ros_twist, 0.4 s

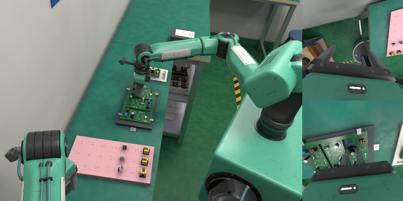R 605 -316 39, 1 0 -100, 36 -93 0, 22. L 440 375 223, 0 0 -100, 0 -100 0, 110. Camera 109 632 915, 31 -69 -65, -86 -49 11

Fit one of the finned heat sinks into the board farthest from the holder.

right_twist: {linear: {x: -0.013, y: 0.031, z: 0.072}, angular: {x: 0.00, y: 0.00, z: -0.15}}
right_gripper: {position: 0.022}
left_twist: {linear: {x: 0.000, y: 0.000, z: 0.000}, angular: {x: 0.00, y: 0.00, z: 0.00}}
left_gripper: {position: 0.110}
